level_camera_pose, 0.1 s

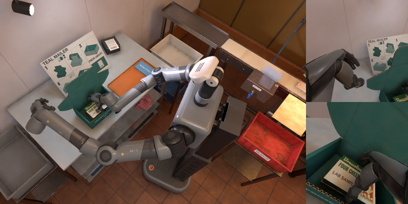R -272 1228 653, -9 100 -2, -76 -5 64, 96, tips 17 -17 120, 29 109 122, 6 110 123, -18 110 120. L -482 1032 534, 21 84 51, 80 14 -58, 40, tips 17 -19 124, 26 -75 125, 6 -75 125, -15 -76 121. Base. Camera 2156, 8 87 49, 100 -9 0
R432807413491600498424495564096t500500500i500500500m500500500r500500500 L379758384521584551580514442040t500500500i500500500m500500500r500500500 B500500500

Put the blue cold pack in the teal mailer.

R433797413491600498423495564096t500496498i500499501m500500501r500498500 L379758384521584551580515442040
